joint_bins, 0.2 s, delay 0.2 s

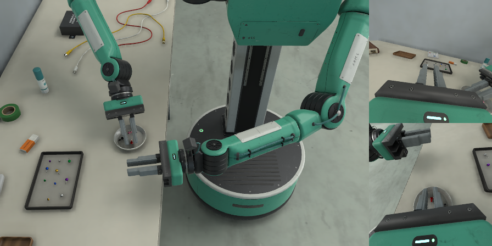R joints 92 106 -127 131 -163 16 55, 430 -438 28, 78 23 -59, 28 -96 0, 15. L joints 47 -17 -64 59 112 -19 104, 570 -411 93, 16 -99 0, -99 -16 1, 18. Torso joints 575. Camera 1078 -270 830, -67 -1 -75, -2 100 0

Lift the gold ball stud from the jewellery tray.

98 126 167 122 176 126 92 27 130 129 125 129 133 130 155 41 128
